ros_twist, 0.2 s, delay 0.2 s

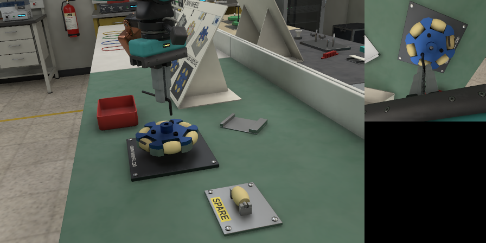R 735 77 968, -1 0 -100, -98 -22 1, 4. Camera 441 -515 1194, 45 80 -40, 85 -52 -6

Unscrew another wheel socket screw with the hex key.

twist: {linear: {x: 0.028, y: -0.044, z: 0.003}, angular: {x: 0.00, y: 0.01, z: -2.09}}
gripper: {position: 0.000}
